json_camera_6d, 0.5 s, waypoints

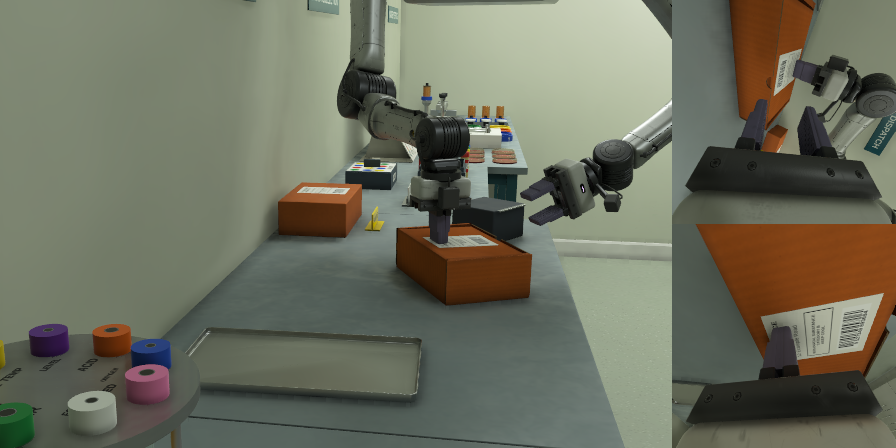R 183 20 1412, 0 97 23, 96 -6 26, 0. L 364 -31 1452, -88 45 -16, -39 -87 -32, 40. Base. Camera 432, 0 -97 -23
{"right": {"position": [0.183, 0.020, 1.412], "rotation": [-0.265, -0.221, 0.938, 0.964, -0.058, 0.259], "gripper": 0.000}, "left": {"position": [0.364, -0.031, 1.452], "rotation": [0.283, 0.219, -0.934, -0.385, -0.866, -0.320], "gripper": 0.040}, "base": [0.000, 0.000, 0.000]}

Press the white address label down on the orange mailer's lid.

{"right": {"position": [0.196, -0.055, 1.408], "rotation": [-0.265, -0.222, 0.938, 0.964, -0.059, 0.258], "gripper": 0.040}, "left": {"position": [0.365, -0.032, 1.452], "rotation": [0.283, 0.219, -0.934, -0.385, -0.865, -0.320], "gripper": 0.040}, "base": [0.000, 0.000, 0.000]}
